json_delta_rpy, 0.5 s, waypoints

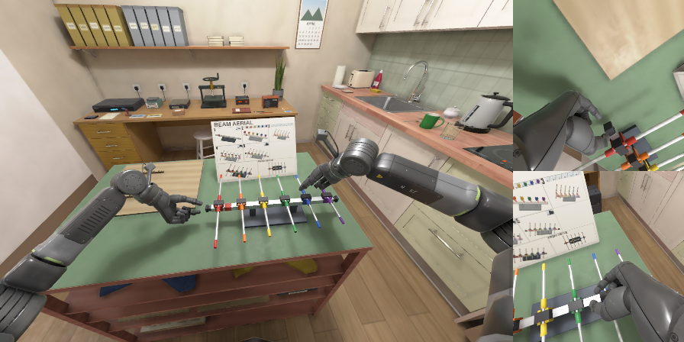R 489 -273 149, 12 60 -79, 72 -60 -34, 4, tips 15 33 124, 16 61 126, 6 44 75, -10 40 66, -22 39 60. L 527 100 79, 0 -94 -33, -4 -33 94, 17, tips 15 -24 124, 15 -69 125, 6 -44 74, -10 -40 66, -22 -39 60. Base. Head -12 36. Camera 91 -19 556, 77 -17 -61, -21 -98 1

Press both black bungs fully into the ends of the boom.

{"right": {"position": {"x": -11.8, "y": -108.0, "z": -0.5}, "rotation": {"roll": 18.8, "pitch": 20.4, "yaw": -17.0}, "thumb": {"thumb_x": 0.4, "thumb_y": 0.1, "thumb_z": 0.3}, "index": {"index_x": 0.3, "index_y": -0.6, "index_z": 0.2}, "middle": {"middle_x": 0.0, "middle_y": 0.0, "middle_z": 0.1}, "ring": {"ring_x": -0.1, "ring_y": 0.4, "ring_z": -0.3}, "little": {"little_x": 0.2, "little_y": 0.0, "little_z": 0.1}}, "left": {"position": {"x": 0.1, "y": -0.2, "z": -0.2}, "grip": 0.17, "thumb": {"thumb_x": -0.2, "thumb_y": -0.1, "thumb_z": 0.0}, "index": {"index_x": -0.1, "index_y": -0.4, "index_z": 0.0}, "middle": {"middle_x": -0.1, "middle_y": -0.2, "middle_z": 0.2}, "ring": {"ring_x": 0.0, "ring_y": -0.1, "ring_z": -0.5}, "little": {"little_x": 0.2, "little_y": 0.0, "little_z": 0.0}}}
